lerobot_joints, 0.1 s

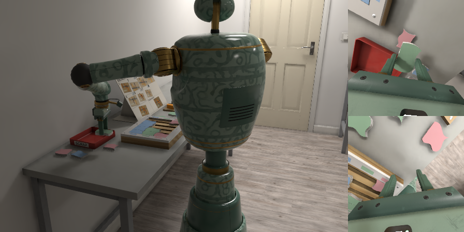R joints 46 15 -49 86 89 -133 93, 471 -109 101, 0 -1 -100, 5 -100 1, 55. L joints 72 78 -97 109 97 -79 -67, 360 422 101, 1 2 -100, -83 56 1, 50. Torso joints 439. Base. Camera -1161 800 708, 84 -42 -33, -45 -89 -1
{"right_j1.pos": 45.8, "right_j2.pos": 15.0, "right_j3.pos": -48.5, "right_j4.pos": 86.0, "right_j5.pos": 89.5, "right_j6.pos": -132.7, "right_j7.pos": 92.6, "right_grip.pos": 50, "left_j1.pos": 72.4, "left_j2.pos": 77.6, "left_j3.pos": -96.7, "left_j4.pos": 108.5, "left_j5.pos": 97.2, "left_j6.pos": -78.7, "left_j7.pos": -66.9, "left_grip.pos": 45, "t1.pos": 438.7, "forward.pos": 0.0, "left.pos": 0.0, "turn_left.pos": 0.0}

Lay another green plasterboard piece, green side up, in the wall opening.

{"right_j1.pos": 46.1, "right_j2.pos": 16.5, "right_j3.pos": -47.1, "right_j4.pos": 84.8, "right_j5.pos": 88.5, "right_j6.pos": -131.7, "right_j7.pos": 99.6, "right_grip.pos": 50, "left_j1.pos": 72.9, "left_j2.pos": 69.5, "left_j3.pos": -96.3, "left_j4.pos": 110.5, "left_j5.pos": 96.7, "left_j6.pos": -82.8, "left_j7.pos": -56.0, "left_grip.pos": 36, "t1.pos": 438.1, "forward.pos": 0.0, "left.pos": 0.0, "turn_left.pos": 0.0}
